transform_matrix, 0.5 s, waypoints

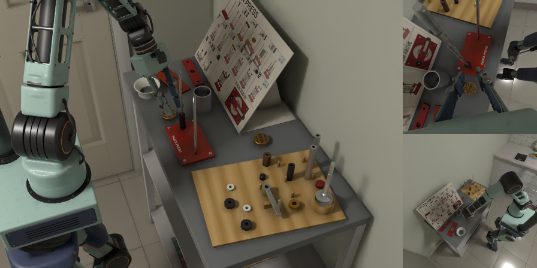R 386 239 84, 23 -39 -89, -87 -50 -1, 35. Base. Camera 82 -848 1089, 24 66 -71, 94 -35 -1
matrix: 0.439 -0.868 0.234 0.386 -0.773 -0.497 -0.393 0.239 0.458 -0.009 -0.889 0.084; gripper: 0.035
base: 0.000 0.000 0.000

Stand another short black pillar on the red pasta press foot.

matrix: 0.453 -0.858 0.241 0.393 -0.763 -0.513 -0.393 0.230 0.461 -0.007 -0.887 0.248
